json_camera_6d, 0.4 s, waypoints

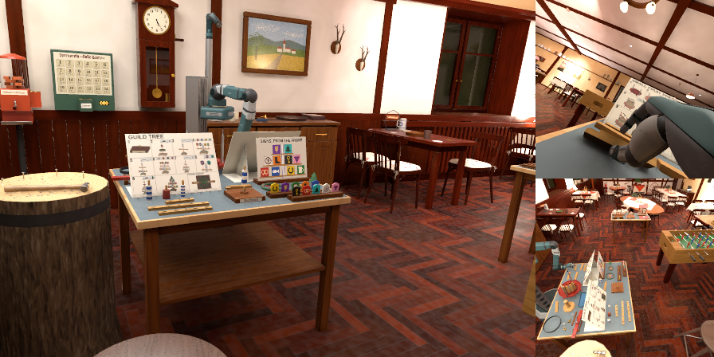R -31 -119 2528, 57 79 -23, 35 -49 -80, 14, tips 15 27 124, 15 68 125, 6 43 74. Base. Camera 1311, 5 -97 -25
{"arm": {"position": [-0.031, -0.119, 2.528], "rotation": [0.740, -0.373, 0.560, 0.354, -0.493, -0.795], "gripper": 0.014, "thumb": [0.015, 0.027, 0.124], "index": [0.015, 0.068, 0.125], "middle": [0.006, 0.043, 0.074]}, "base": [0.000, 0.000, 0.000]}

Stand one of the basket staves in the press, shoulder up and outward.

{"arm": {"position": [-0.045, -0.153, 2.533], "rotation": [0.751, -0.362, 0.552, 0.379, -0.449, -0.809], "gripper": 0.015, "thumb": [0.015, 0.026, 0.125], "index": [0.015, 0.068, 0.126], "middle": [0.006, 0.044, 0.074]}, "base": [0.000, 0.000, 0.000]}
